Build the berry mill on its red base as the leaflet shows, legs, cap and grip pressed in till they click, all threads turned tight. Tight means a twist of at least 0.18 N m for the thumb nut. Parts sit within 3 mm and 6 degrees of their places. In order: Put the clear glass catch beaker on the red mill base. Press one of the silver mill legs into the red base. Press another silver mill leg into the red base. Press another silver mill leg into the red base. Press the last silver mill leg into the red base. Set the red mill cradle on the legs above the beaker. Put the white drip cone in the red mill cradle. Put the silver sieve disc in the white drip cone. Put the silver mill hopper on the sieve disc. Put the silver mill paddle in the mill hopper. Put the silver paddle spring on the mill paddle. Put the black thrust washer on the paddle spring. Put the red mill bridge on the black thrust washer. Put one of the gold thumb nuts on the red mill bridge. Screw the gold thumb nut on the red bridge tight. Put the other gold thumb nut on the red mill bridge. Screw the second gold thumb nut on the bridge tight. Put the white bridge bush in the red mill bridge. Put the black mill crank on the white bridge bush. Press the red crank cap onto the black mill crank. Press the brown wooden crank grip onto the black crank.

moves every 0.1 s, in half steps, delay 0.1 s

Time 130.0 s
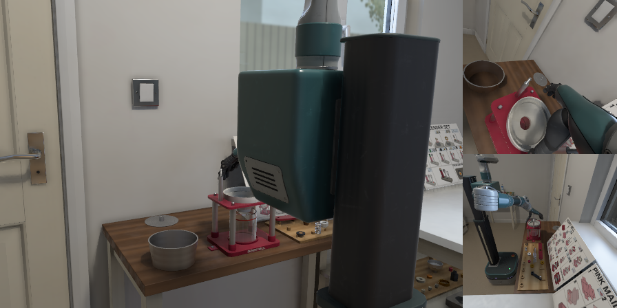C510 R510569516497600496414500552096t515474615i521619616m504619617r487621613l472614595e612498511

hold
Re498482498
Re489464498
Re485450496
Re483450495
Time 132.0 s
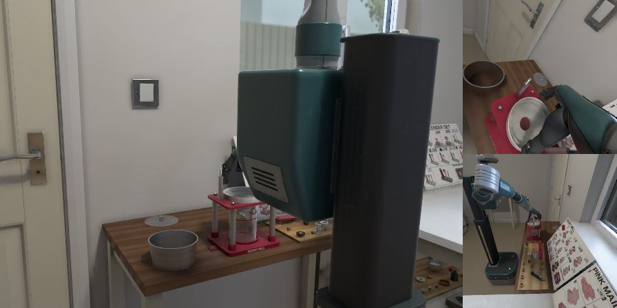C510 R510569516497600497415500552096t516488623i524607624m506607625r489540571l478539566e604479509

Rl501500498
Rr500500498l501500498
hold
Rl500500498
Rr500500499l500500498
R498494498t500509502i500497501m500497500
R488470504t500514502i500492501m500491500e505492495
R474448514500502500500t500517501i500489501m500488500e499490496
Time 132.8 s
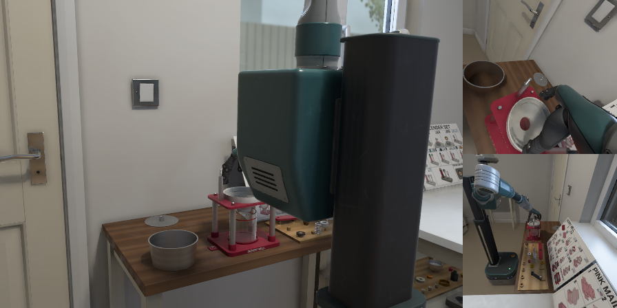C510 R510568516497600496414500552096t515489623i524606624m506606625r490540566l479539560e604479509

R448464531t500513500i500488500m500488500e473512519
R426498544502504498500t500511500i500489500m500488500e444540541
R413524552502506498500t500512500i500488500m500488500e432564553
R411530555502506500500t500515500i500488500m500488500e426560546
R413532552502506500500t500514500i500488500m500488500e417540536
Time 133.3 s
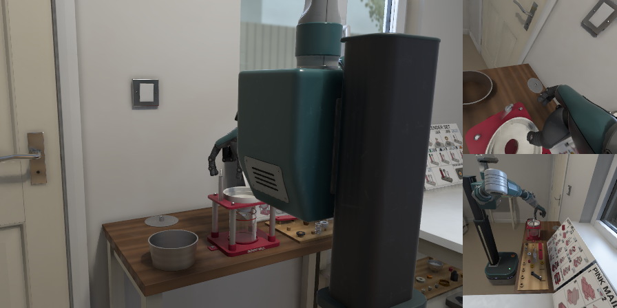C510 R496564525499600497416500554062t515511624i524587625m506587625r490540566l479539560e594484515

R415532552504506499500i500488500m500488500e407524525
R413532552504506499500t500501500i500489500m500488500e406520519
R413532552t500502500i500494500m500495500e405522513
R413532554502504500500t500499500i500499500m501500500
R413534554504506499500t501506499i499498499m500499499r500500499
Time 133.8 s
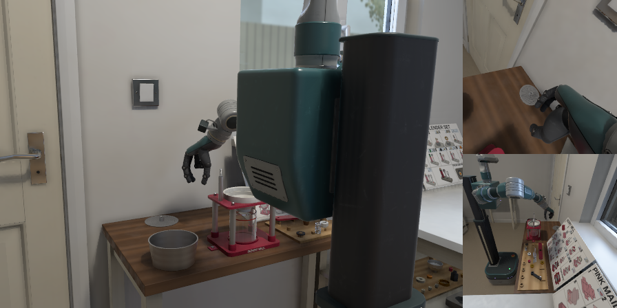C510 R474572539500600498418501558032t515523624i524570626m506570625r490540566l479539560e571491522

R415534554504506499500t500501500i500498500m500498500r500500501
R415538552504506499500t500504499i500497499r500501500
R423550549t501509498i500495499m500495499r500501498l500500498
R434564543504504501500t500499500i500500501m500499500r500501500l501500500
R454574532504504501500i500501501r500499501l500500501
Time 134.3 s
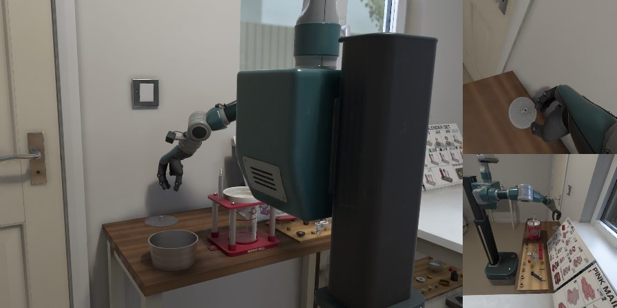C510 R453582553501600499421501561024t515528624i524567625m506568625r490541565l479539559e548503521

R473578519r500499501l500500501
R489570508i500501500
R496556503
R500532500
hold
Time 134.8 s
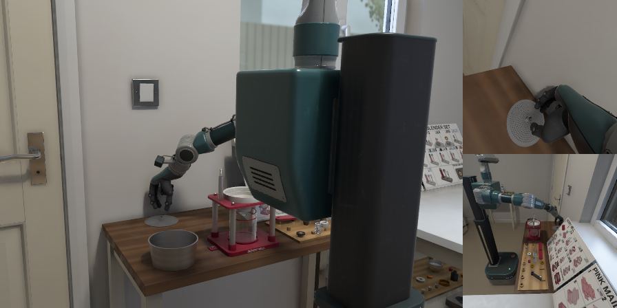C510 R446599558501600500422500562028t515525624i524568626m506568625r490540566l478539560e538518518

hold
hold
hold
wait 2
R499510496
R499524494500502498500
